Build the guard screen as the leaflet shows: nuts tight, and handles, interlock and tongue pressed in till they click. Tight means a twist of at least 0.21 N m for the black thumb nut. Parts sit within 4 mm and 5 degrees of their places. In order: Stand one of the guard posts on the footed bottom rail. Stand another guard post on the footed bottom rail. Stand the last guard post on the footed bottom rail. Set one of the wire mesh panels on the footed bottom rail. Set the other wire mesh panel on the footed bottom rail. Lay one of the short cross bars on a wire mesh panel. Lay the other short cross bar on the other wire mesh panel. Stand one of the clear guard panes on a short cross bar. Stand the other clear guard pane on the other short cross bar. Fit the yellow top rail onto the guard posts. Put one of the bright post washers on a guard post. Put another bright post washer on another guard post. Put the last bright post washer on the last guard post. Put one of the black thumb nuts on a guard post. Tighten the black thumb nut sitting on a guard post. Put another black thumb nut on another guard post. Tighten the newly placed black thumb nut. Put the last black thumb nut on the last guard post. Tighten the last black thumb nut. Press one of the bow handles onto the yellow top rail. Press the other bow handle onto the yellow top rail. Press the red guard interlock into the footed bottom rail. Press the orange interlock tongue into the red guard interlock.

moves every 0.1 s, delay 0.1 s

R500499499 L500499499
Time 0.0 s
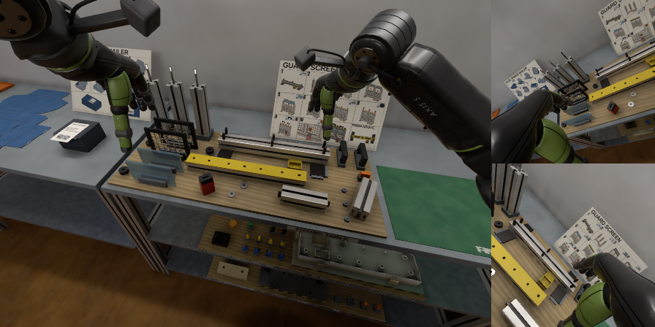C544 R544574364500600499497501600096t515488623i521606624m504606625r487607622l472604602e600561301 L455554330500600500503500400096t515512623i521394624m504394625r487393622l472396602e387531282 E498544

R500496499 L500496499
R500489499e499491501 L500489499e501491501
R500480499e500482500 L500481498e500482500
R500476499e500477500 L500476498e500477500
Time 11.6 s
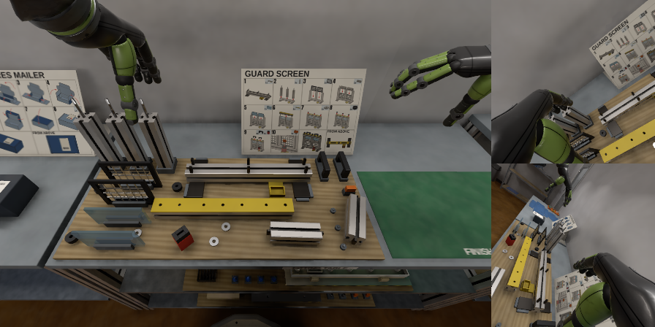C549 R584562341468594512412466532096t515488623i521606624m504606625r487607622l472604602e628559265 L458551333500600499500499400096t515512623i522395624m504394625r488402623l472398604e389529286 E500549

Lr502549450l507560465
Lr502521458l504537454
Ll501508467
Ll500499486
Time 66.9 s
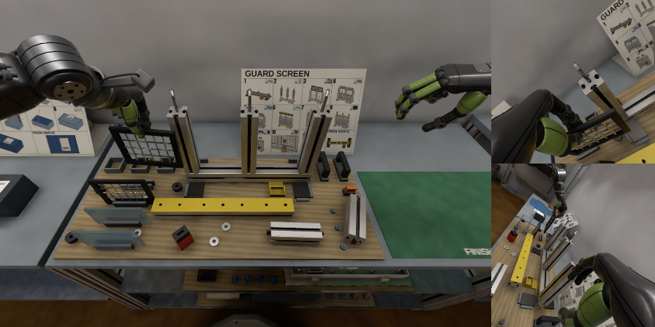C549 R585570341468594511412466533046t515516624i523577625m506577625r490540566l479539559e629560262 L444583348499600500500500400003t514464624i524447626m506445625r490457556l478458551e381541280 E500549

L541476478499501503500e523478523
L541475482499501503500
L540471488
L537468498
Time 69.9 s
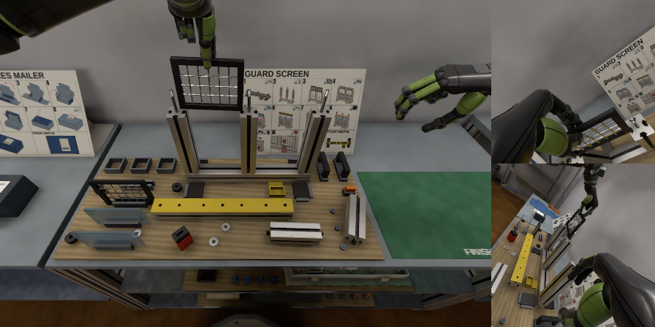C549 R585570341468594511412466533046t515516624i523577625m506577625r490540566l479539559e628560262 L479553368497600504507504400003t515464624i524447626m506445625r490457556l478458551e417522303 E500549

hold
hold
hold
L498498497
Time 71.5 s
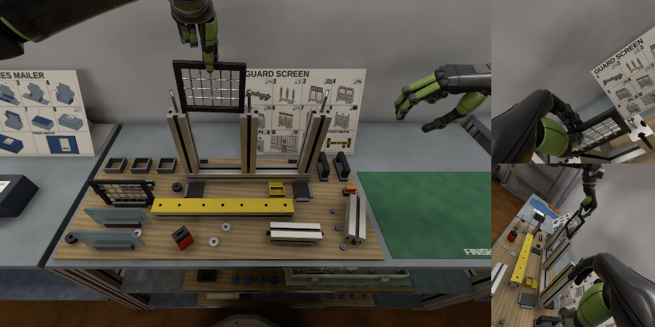C549 R585570341468594511412466533046t515516624i523577625m506577625r490540566l479539559e628560262 L480555368498600504507504400003t515464624i524447626m506445625r490457556l478458551e417523304 E500549

hold
L499500499500501499500
L498502499
L498503499
L499503499
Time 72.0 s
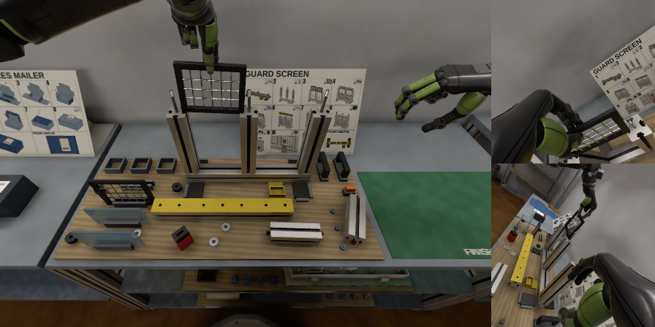C549 R585570341468594511412466533046t515516624i523577625m506577625r490540566l479539559e628560262 L480556368498600504506504400003t515464624i524447626m506445625r490457556l478458551e416524304 E500549

L499503498
L499503498
hold
hold
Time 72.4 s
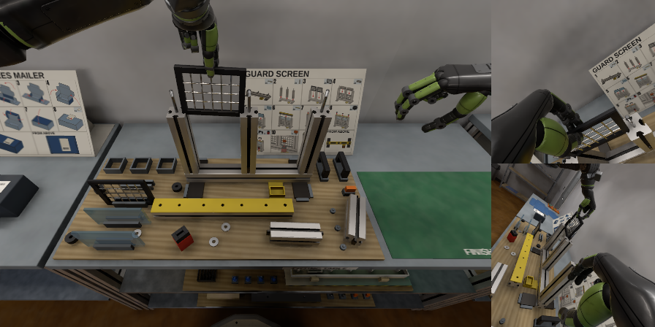C549 R585570341468594511412466533046t515516624i523577625m506577625r490540566l479539559e628560262 L480558368498600504506504400003t515464624i524447626m506445625r490457556l478458551e416525304 E500549

hold
L498508499500500499500e498502500
L498519499
L497528499500500499500
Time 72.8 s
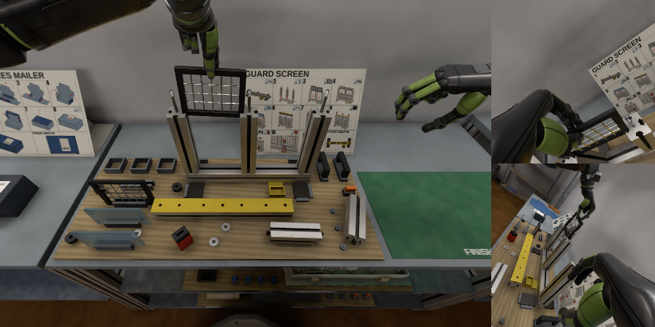C549 R585570341468594511412466533046t515516624i523577625m506577625r490540566l479539559e628560262 L480561368499600504506504400003t515464624i524447626m506445625r490457556l478458551e415526304 E500549

L498532498
L498534498500500498500
L498533499
L498533499e496515502
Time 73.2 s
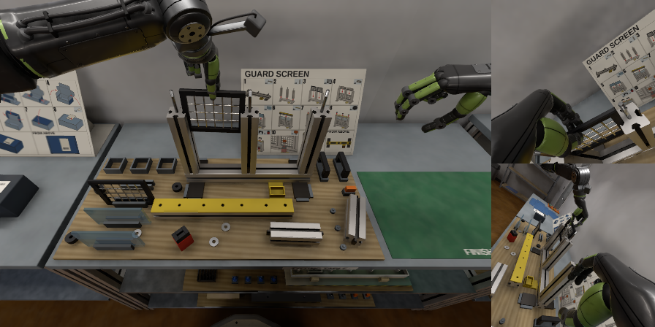C549 R585570341468594511412466533046t515516624i523577625m506577625r490540566l479539559e628560262 L480573368501600504506504400003t515464624i524447626m506445625r490457556l478458551e413532305 E500549

L498534498500501499500e497515502
L498534498e497517502
L497534499500500498500e497519502
L498533499e499517502
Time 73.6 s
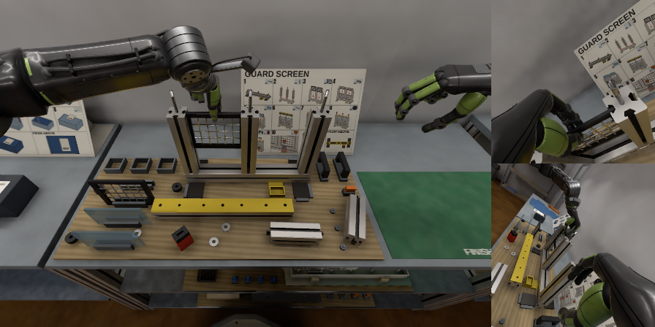C549 R585570341468594511412466533046t515516624i523577625m506577625r490540566l479539559e628560262 L479589367502600503506503400003t515464624i524447626m506445625r490457556l478458551e411539306 E500549

L498533499500500499500
L498530498500500499500
L498527499
L498522499500500499500
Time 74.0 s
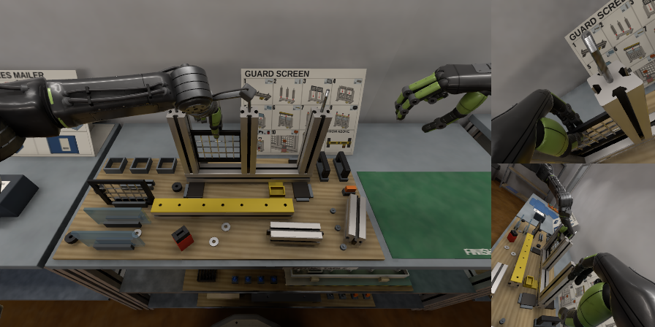C549 R585570341468594511412466533046t515516624i523577625m506577625r490540566l479539559e628560262 L479603367504600503506503400003t515464624i524447626m506445625r490457556l478458551e410546306 E500549

L498517499
L498512499500500499500
L499509498
L499504499
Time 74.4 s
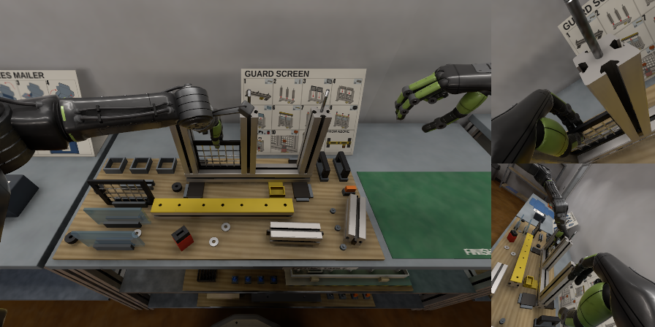C549 R585570341468594511412466533046t515516624i523577625m506577625r490540566l479539559e628560262 L479612367505600502506502400003t515464624i524447626m506445625r490457556l478458551e410552306 E500549

hold
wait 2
Lt501493498i499505498m500503499
Lt500500501i500500501m500500501
Lt500502500i500498500m500498500
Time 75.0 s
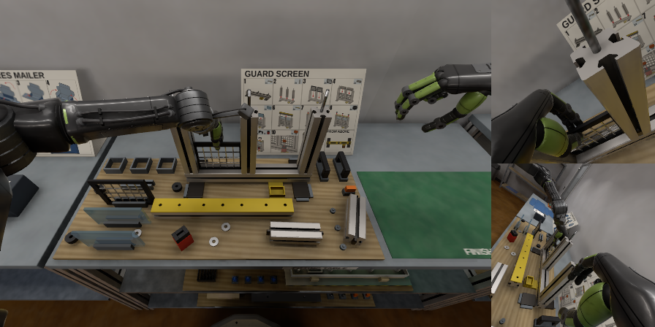C549 R585570341468594511412466533046t515516624i523577625m506577625r490540566l479539559e628560262 L479613367505600503506502400004t515465624i524446626m507445625r490457556l478458551e410552306 E500549

Lt500504500i500495500m500496500
Lt500507499i500494498m500492499r500501502l500501501
Li499491498m500493500r500503503l501502505
Lt500502500i500492499r500501505l500501503
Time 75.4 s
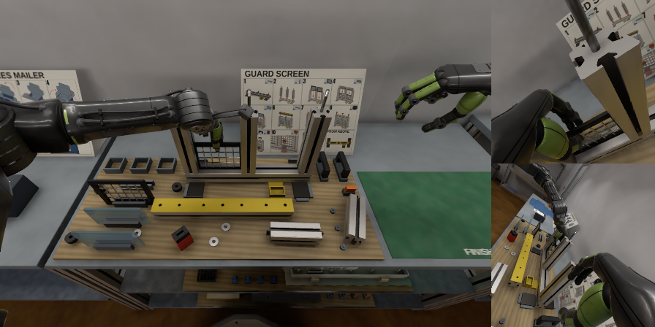C549 R585570341468594511412466533046t515516624i523577625m506577625r490540566l479539559e628560262 L479613367505600502506502400015t515470624i524442626m507439625r490458557l478458552e410552306 E500549

Lt500499500i500496500r500501503l501502505
L499490499t500499500i500498500m500499500r500500502l501501504
L499475498r500499504e499484499
L501467488r500499504
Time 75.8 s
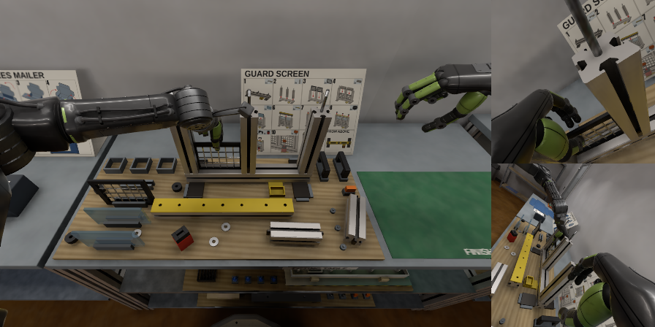C549 R585570341468594511412466533046t515516624i523577625m506577625r490540566l479539559e628560262 L479608367505600503506502400020t515471624i524436625m507436625r490459562l479461558e409549306 E500549

L505469472r500500502l500500502
L504481459r500501501
L495496453r500501501
L479505458
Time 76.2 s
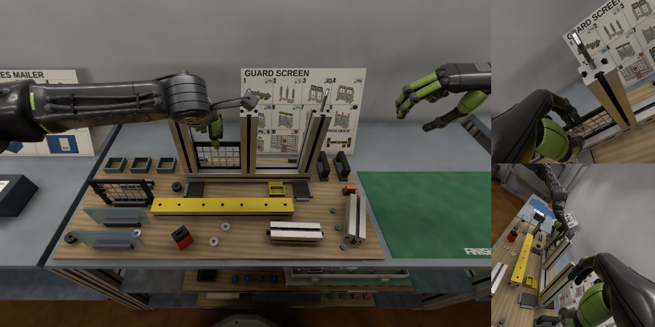C549 R585570341468594511412466533046t515516624i523577625m506577625r490540566l479539559e628560262 L480600352505600503506503400020t515471624i524435625m507436625r490459565l479461560e404545303 E500549

L463508471499501500500r500501501e465503477
L451508482499501501500e461500470
L447505489499501501500r500500501
L446504492499502501500
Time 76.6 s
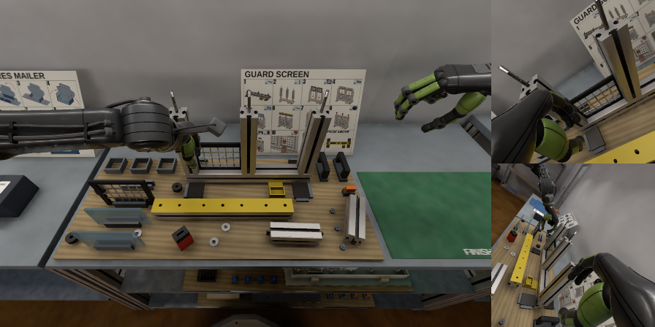C549 R585570341468594511412466533046t515516624i523577625m506577625r490540566l479539559e628560262 L464604343504600503505502400020t515471624i524435625m507436625r490460566l479461560e393546295 E500549

L447503494499502502500
L446503496
L446503497499501501500
L446504498499501501500e479503460
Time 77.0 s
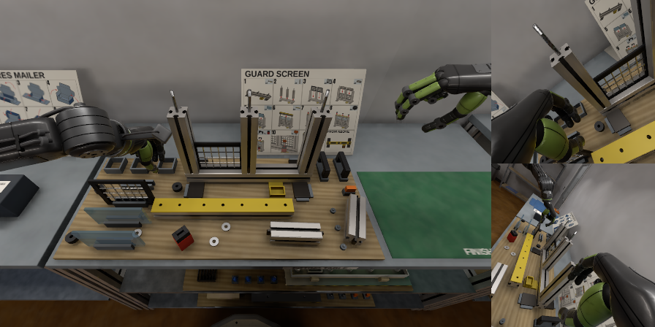C549 R585570341468594511412466533046t515516624i523577625m506577625r490540566l479539559e629560262 L438605341502600501502501400020t515471624i524435625m507436625r490460566l479461560e375549272 E500549

L447506499499502502500e483502463
L450508500e487504467
L456510499499501501500e491504473
L467511499
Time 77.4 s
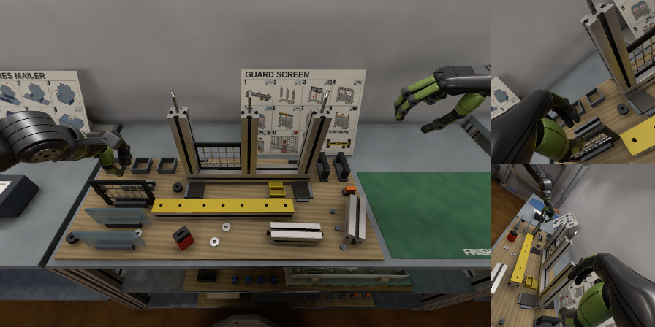C549 R585571342468594511412466533046t515516624i523577625m506577625r490540566l479539559e629560262 L417609341500600500500500400020t515471624i524435625m507436625r490460566l479461560e369550258 E500549

L481514499
L491513499
L497506500
L499501499500500501500
